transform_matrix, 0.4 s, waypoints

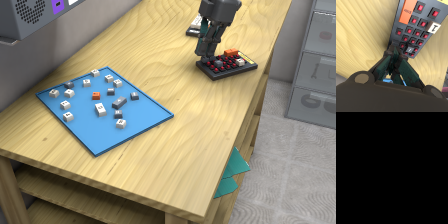R 674 -589 56, 20 17 -97, -65 76 0, 0. Camera 555 317 539, 19 -77 -61, -97 -25 1
matrix: -0.734 -0.649 0.200 0.674 -0.627 0.760 0.169 -0.589 -0.262 -0.002 -0.965 0.056; gripper: 0.000

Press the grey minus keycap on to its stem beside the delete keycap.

matrix: -0.734 -0.649 0.200 0.676 -0.626 0.761 0.171 -0.588 -0.263 0.000 -0.965 0.036
